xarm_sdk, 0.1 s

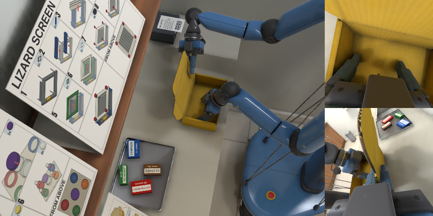R 583 -58 1019, -10 87 -48, 97 -3 -26, 11. L 504 46 900, 44 -1 -90, -3 -100 0, 94. Base. Camera 428 880 2506, 13 -44 -89, -97 -23 -3
right.set_servo_cartesian([582.9, -58.2, 1018.8, -151.9, -56.8, 64.1])
right.set_gripper_position(101)
left.set_servo_cartesian([503.7, 45.5, 899.5, 180.0, -26.3, -1.6])
left.set_gripper_position(848)
base.move(0.0, 0.0, 0.0)

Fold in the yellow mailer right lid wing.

right.set_servo_cartesian([584.8, -59.4, 1016.5, -151.7, -56.6, 63.6])
right.set_gripper_position(254)
left.set_servo_cartesian([502.1, 46.1, 887.5, 179.9, -25.3, -1.9])
